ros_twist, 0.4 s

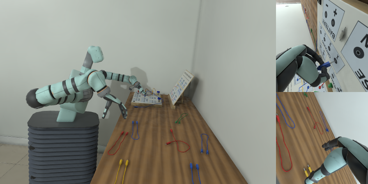R 244 -551 192, -1 -15 -99, 100 -1 -1, 81, tips 13 -10 103, 18 89 104, 3 90 105. L 681 350 60, 74 -2 -67, 0 100 -3, 1, tips 14 -28 90, 16 -47 92, 6 -38 52. Base. Camera 96 -1482 543, 26 94 -23, 97 -25 7

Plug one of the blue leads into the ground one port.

right_twist: {linear: {x: 0.000, y: 0.000, z: 0.000}, angular: {x: 0.00, y: 0.00, z: 0.00}}
right_gripper: {position: 0.081}
right_thumb: {thumb_x: 0.000, thumb_y: 0.000, thumb_z: 0.000}
right_index: {index_x: 0.000, index_y: 0.000, index_z: 0.000}
right_middle: {middle_x: 0.000, middle_y: 0.000, middle_z: 0.000}
left_twist: {linear: {x: 0.005, y: -0.007, z: -0.016}, angular: {x: 0.00, y: 0.00, z: 0.00}}
left_gripper: {position: 0.000}
left_thumb: {thumb_x: 0.000, thumb_y: 0.000, thumb_z: 0.000}
left_index: {index_x: 0.000, index_y: 0.000, index_z: 0.000}
left_middle: {middle_x: 0.000, middle_y: 0.000, middle_z: 0.000}
cmd_vel: {linear: {x: 0.000, y: 0.000}, angular: {z: 0.000}}
